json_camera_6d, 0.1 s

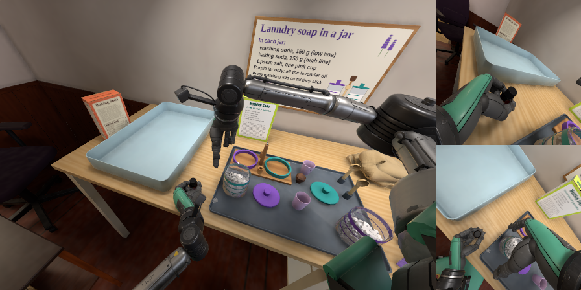R -5 31 464, -8 95 31, 0 -31 95, 96, tips 15 -12 123, 23 105 125, 6 106 125, -10 40 66, -21 39 59. L -81 142 562, 34 -23 91, 92 28 -28, 0, tips 18 -37 122, 19 -52 122, 6 -46 62, -10 -42 56, -22 -41 51. Base. Head -24 33. Camera 505, 5 -77 -64
{"right": {"position": [-0.005, 0.031, 0.464], "rotation": [-0.997, -0.077, -0.030, -0.005, -0.312, 0.950], "gripper": 0.096, "thumb": [0.015, -0.012, 0.123], "index": [0.023, 0.105, 0.125], "middle": [0.006, 0.106, 0.125], "ring": [-0.010, 0.040, 0.066], "little": [-0.021, 0.039, 0.059]}, "left": {"position": [-0.081, 0.142, 0.562], "rotation": [0.193, -0.932, -0.306, 0.919, 0.281, -0.277], "gripper": 0.000, "thumb": [0.018, -0.037, 0.122], "index": [0.019, -0.052, 0.122], "middle": [0.006, -0.046, 0.062], "ring": [-0.010, -0.042, 0.056], "little": [-0.022, -0.041, 0.051]}, "base": [0.000, 0.000, 0.000], "head": [-0.420, 0.574]}

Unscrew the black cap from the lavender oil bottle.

{"right": {"position": [-0.037, 0.041, 0.465], "rotation": [-0.983, -0.130, 0.128, 0.170, -0.395, 0.903], "gripper": 0.096, "thumb": [0.015, -0.012, 0.123], "index": [0.023, 0.106, 0.125], "middle": [0.006, 0.106, 0.125], "ring": [-0.010, 0.040, 0.066], "little": [-0.021, 0.040, 0.059]}, "left": {"position": [-0.081, 0.146, 0.565], "rotation": [0.192, -0.933, -0.303, 0.919, 0.280, -0.279], "gripper": 0.000, "thumb": [0.019, -0.063, 0.109], "index": [0.020, -0.032, 0.112], "middle": [0.006, -0.045, 0.064], "ring": [-0.010, -0.042, 0.056], "little": [-0.021, -0.041, 0.051]}, "base": [0.000, 0.000, 0.000], "head": [-0.417, 0.575]}
